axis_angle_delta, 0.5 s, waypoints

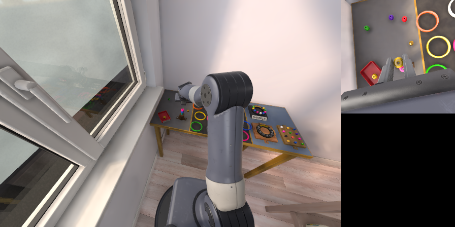R 630 213 164, 50 6 -86, 12 -99 0, 22. Camera 18 171 733, 64 14 -75, 22 -98 0

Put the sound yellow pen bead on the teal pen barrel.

position: -0.9 -0.2 -0.2; gripper: 2.1
